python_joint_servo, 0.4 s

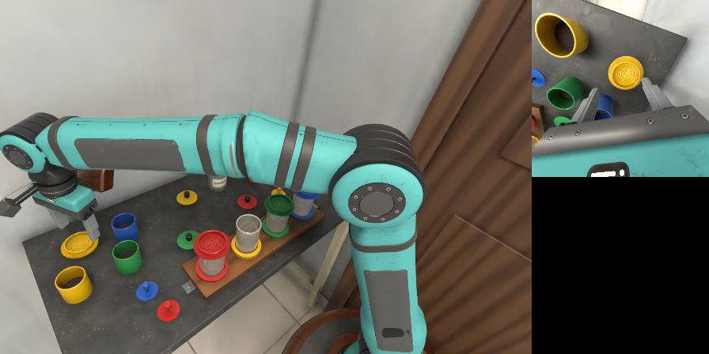R joints -48 18 84 0 78 98, 577 578 70, 0 -1 -100, 76 65 -1, 74. Camera 32 492 613, 62 -46 -63, -51 -85 12
arm.servo_j([-0.843, 0.314, 1.472, -0.004, 1.357, 1.709])
arm.gripper.move(0.074)

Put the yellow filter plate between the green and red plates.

arm.servo_j([-0.844, 0.338, 1.474, -0.004, 1.324, 1.719])
